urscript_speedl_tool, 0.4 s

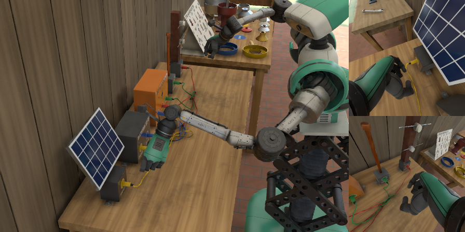R 164 781 1776, -33 92 -21, -28 11 95, 15, tips 17 26 106, 17 68 108, 6 43 75, -10 40 67, -22 39 59. L -104 885 1089, -34 89 30, 22 -24 95, 15, tips 17 -26 106, 17 -68 108, 6 -44 74, -10 -40 66, -21 -39 59. Base. Camera 1807, 0 53 85, 100 0 0

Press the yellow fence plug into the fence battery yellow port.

speedl(in_tool([0.000, 0.000, 0.000, 0.00, 0.00, 0.00]), a=5) # right
rq_move(215) # right
set_thumb([0.000, 0.000, 0.000]) # right
set_index([0.000, 0.000, 0.000]) # right
set_middle([0.000, 0.000, 0.000]) # right
set_ring([0.000, 0.000, 0.000]) # right
set_little([0.000, 0.000, 0.000]) # right
speedl(in_tool([-0.032, 0.222, 0.065, 0.00, 0.00, 0.00]), a=5) # left
rq_move(214) # left
set_thumb([0.000, 0.000, 0.000]) # left
set_index([0.000, 0.000, 0.000]) # left
set_middle([0.000, 0.000, 0.000]) # left
set_ring([0.000, 0.000, 0.000]) # left
set_little([0.000, 0.000, 0.000]) # left
set_base([0.000, 0.000, 0.000])
